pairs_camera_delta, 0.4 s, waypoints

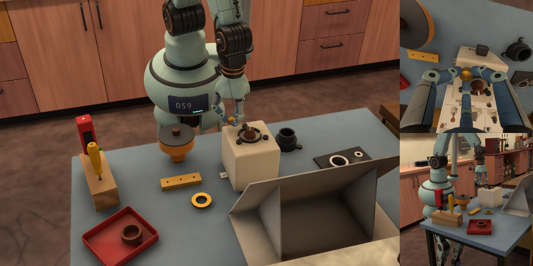R 93 -43 1214, 3 79 61, 99 4 -10, 19, tips 0 -18 146, 15 8 147, -15 9 147. Base. Camera 886, -3 -79 -61

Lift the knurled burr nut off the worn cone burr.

position x=-1 y=+11 z=+10 rotation rx=+0.4 ry=+8.5 rz=+6.5 grip=-15 thumb thumb_x=+0 thumb_y=+13 thumb_z=-6 index index_x=-16 index_y=-10 index_z=-9 middle middle_x=+16 middle_y=-9 middle_z=-9 | base forward=+0 left=+0 turn_left=+0.0
